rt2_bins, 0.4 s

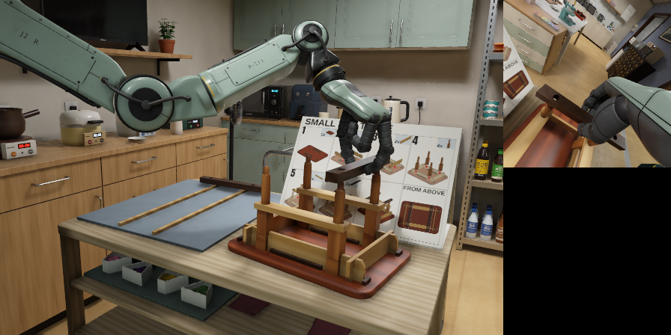R 494 -628 215, 0 -1 -100, -30 -95 1, 21, tips 20 36 148, 31 76 150, 9 77 149, -14 51 67. Base. Camera -320 -729 381, 90 37 -22, 38 -92 2

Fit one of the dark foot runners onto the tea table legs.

0 128 128 115 128 128 128 241 128 128 128 128 128 128 128 128 128 128 128 128 128 128 128
